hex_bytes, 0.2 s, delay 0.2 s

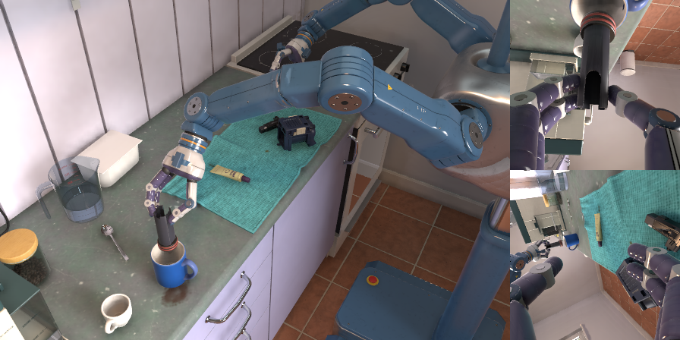R 78 749 1322, -54 46 -71, 35 89 31, 70, tips 0 -44 145, 12 42 147, -12 43 147. L -188 722 697, -36 67 -65, 88 2 -47, 25, tips 0 20 146, 12 -22 147, -12 -21 146. Camera 1835, 0 65 76, 100 -1 0

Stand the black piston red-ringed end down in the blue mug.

80080080080080080071F8008008008008008008008008008367FC845800800800EC0800800800800800800800800800
